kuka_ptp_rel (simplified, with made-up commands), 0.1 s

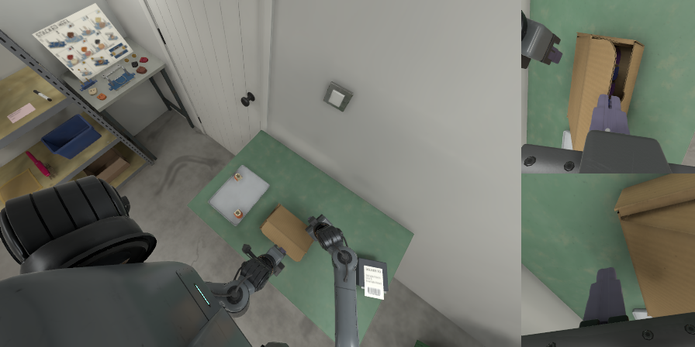R joints 15 13 -41 75 -34 -46 -16, 464 -13 107, 27 34 -90, -96 4 -28, 0. L joints -29 0 -51 110 55 -41 -98, 261 -8 189, 54 -10 -84, -84 -12 -52, 2. Torso joints 697. Base. Camera 199 43 986, 26 28 -92, 73 -68 0

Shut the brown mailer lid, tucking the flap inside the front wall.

R: PTP_REL {A1 2.17, A2 -2.17, A3 -1.73, A4 -4.86, A5 0.25, A6 0.52, A7 -2.00}
L: GRIP(6.0)
